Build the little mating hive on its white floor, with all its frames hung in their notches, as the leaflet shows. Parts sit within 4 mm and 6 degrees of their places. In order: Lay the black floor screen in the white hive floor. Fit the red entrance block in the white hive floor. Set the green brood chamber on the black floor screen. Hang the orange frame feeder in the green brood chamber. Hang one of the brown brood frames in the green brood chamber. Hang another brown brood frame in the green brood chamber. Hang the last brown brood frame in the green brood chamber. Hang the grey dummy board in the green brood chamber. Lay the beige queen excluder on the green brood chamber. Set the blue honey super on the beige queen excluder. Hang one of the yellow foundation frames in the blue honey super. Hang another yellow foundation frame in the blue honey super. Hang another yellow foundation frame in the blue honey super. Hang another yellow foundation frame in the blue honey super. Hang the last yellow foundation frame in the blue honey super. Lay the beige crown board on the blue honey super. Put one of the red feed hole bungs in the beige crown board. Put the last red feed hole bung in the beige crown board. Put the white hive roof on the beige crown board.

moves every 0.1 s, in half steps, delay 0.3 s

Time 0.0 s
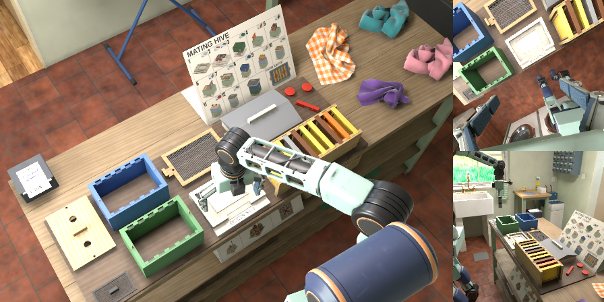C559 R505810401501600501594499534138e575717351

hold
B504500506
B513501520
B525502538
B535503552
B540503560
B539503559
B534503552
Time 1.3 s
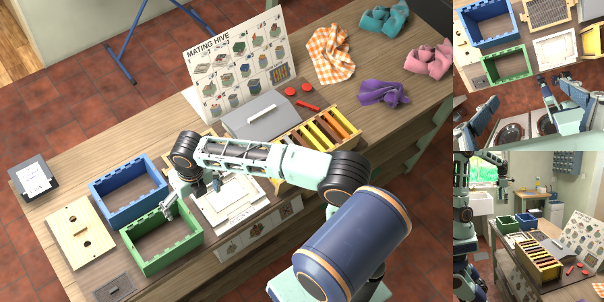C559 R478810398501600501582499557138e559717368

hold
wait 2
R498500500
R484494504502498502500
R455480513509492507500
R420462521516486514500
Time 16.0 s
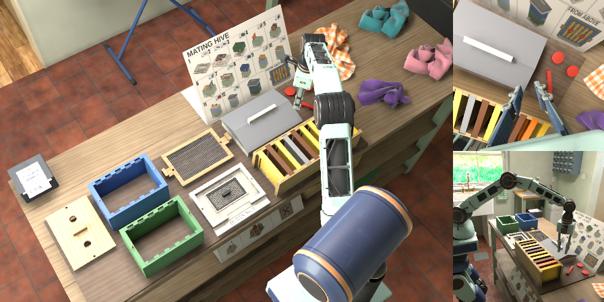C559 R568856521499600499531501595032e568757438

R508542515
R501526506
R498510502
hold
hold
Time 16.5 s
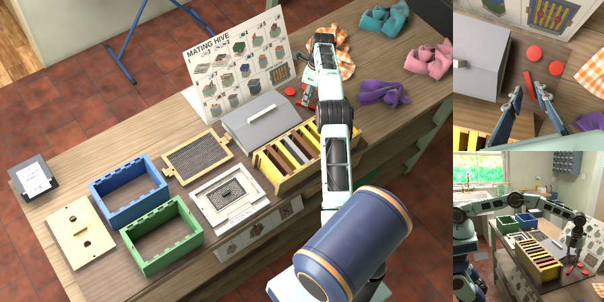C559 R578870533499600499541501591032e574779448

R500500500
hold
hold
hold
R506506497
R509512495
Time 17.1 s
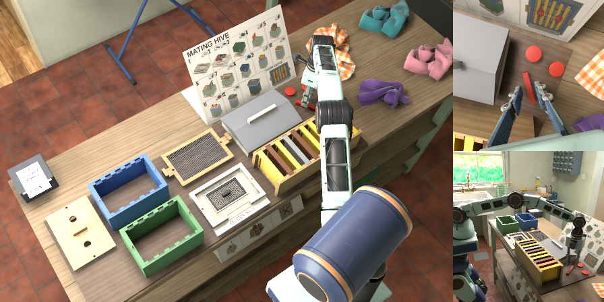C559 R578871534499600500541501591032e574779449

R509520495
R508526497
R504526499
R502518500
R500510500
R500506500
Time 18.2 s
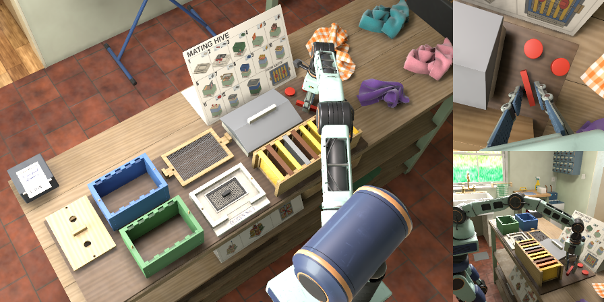C559 R580878533499600500541501591032e575781449

R500500500
hold
hold
hold
hold
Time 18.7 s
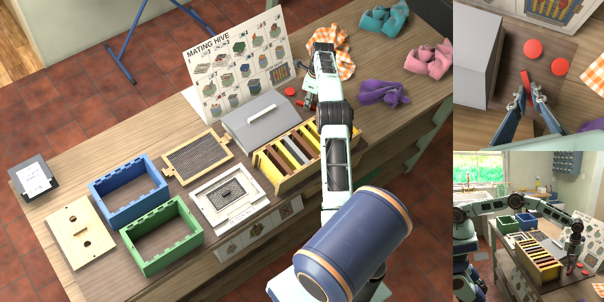C559 R580878533500600500541500591013e574780449

R500488500
R500470498500498500500
R497440494500492500500
R492418487500484502500
R483408470500478502500
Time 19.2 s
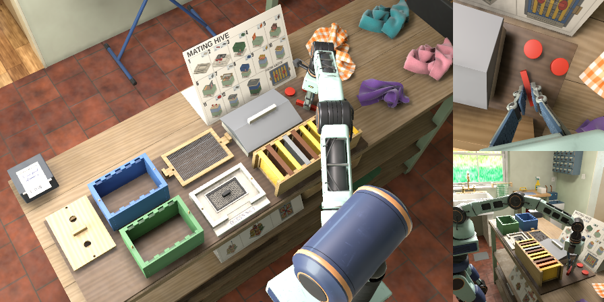C559 R580875533500600500541500591013e574778448

R475408453500474502500
R462420435498470502500
R453436420498470500500
R448454413498472500500e475414433
R443464408498472502500
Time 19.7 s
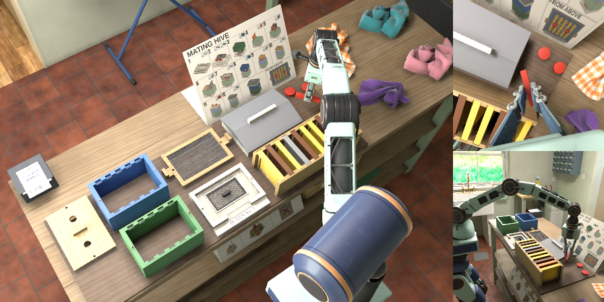C559 R574852523498600501521499598013e573756438

R442476404496474503500
R444486403496476501500
R440494404496476501500
R440498404498478502500
R442500404498478502500
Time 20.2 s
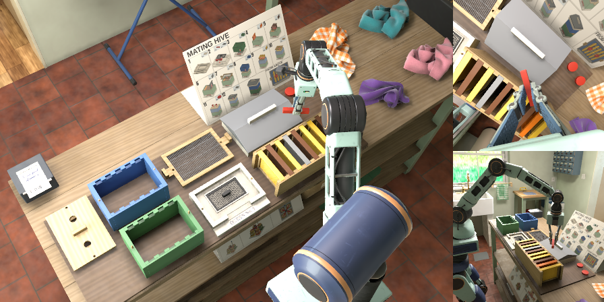C559 R559844498497600501495499600013e568735418

R444504403498478502500
R440508402496478501500
R440510402498480500500
R443510406498480502500
R442514404498480502500
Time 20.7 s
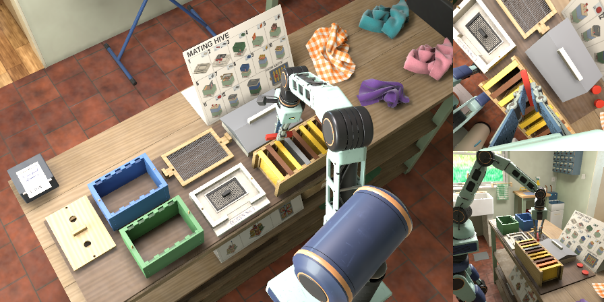C559 R545844475496600500476499597013e566727404

R442518404496480503500
R443520406498480500500
R443526408498480500500
R445532409498480502500
R448546415498480502500
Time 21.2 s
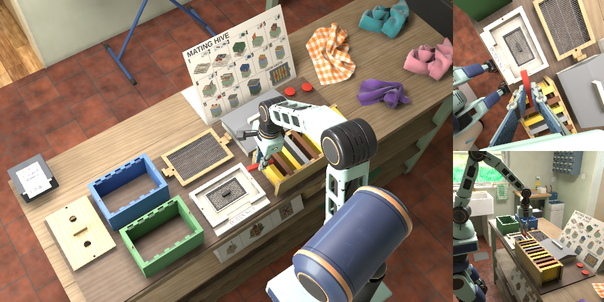C559 R529848449495600498458500591013e564721391

R453556422498482502500
R470562448498488500500
R484560472
R495544491
R500526498500500502500
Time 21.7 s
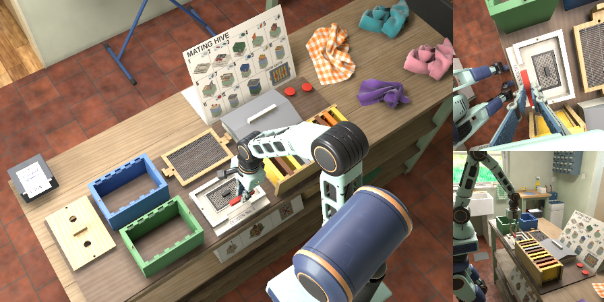C559 R514861425495600497442500582013e557722390

hold
R500502500
hold
hold
hold
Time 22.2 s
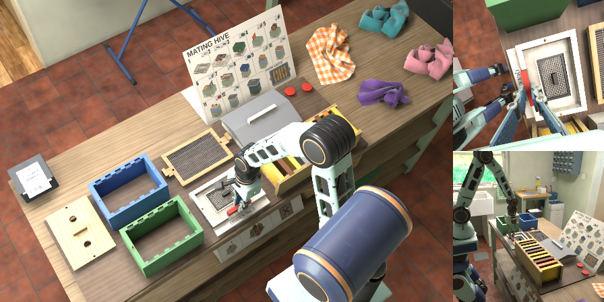C559 R513868424495600496442500581013e554724395

R500504502
R498510502498500500500
R500510502
R502508502
R502508500
R500510500502500498500
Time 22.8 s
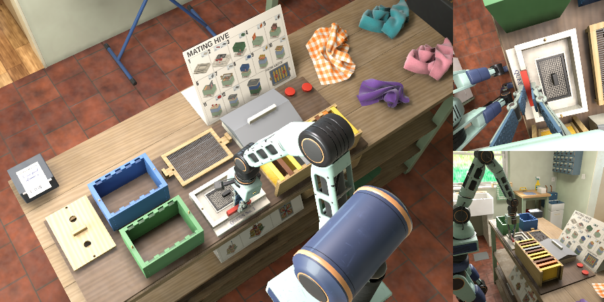C559 R513869424494600495442501581013e554725396

R498510500503500495500
R498508500505500493500
R498508498505500493500
R498510498505500495500
R500512500504500497500
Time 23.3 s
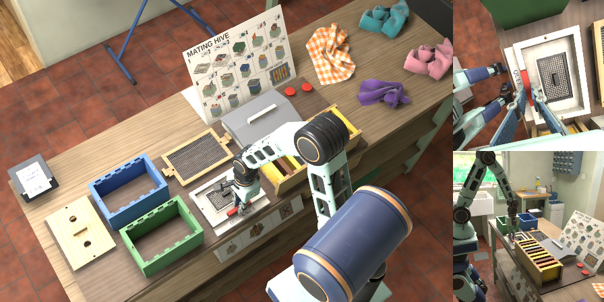C559 R513872424497600497442501581013e550726397

R500510498
hold
hold
R500500500498500500500
R500490500496500503500
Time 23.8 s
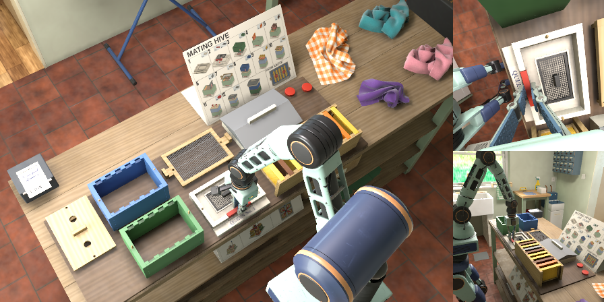C559 R513873424499600500442500581013e548727396

R500478500495500505500
R502470500493500507500
R500476500495500507500
R500484500497500505500
R500492498
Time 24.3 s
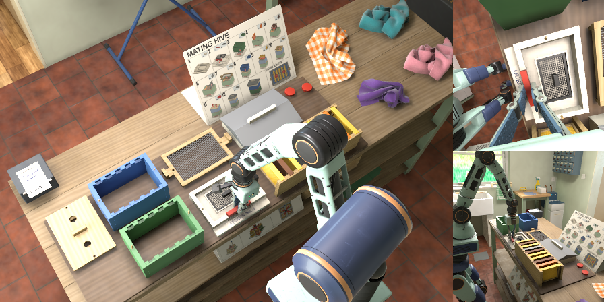C559 R513869424496600497442501581013e552725395

hold
hold
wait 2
R500506502
R500512502
R502512502
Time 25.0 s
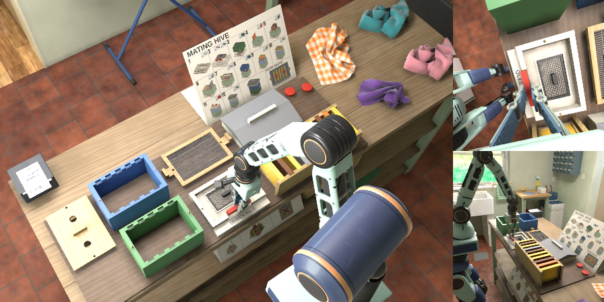C559 R513867424494600495442501581013e555724394

R502508502
R502508502
R502508502
R502508500500500498500
R500508500501500496500
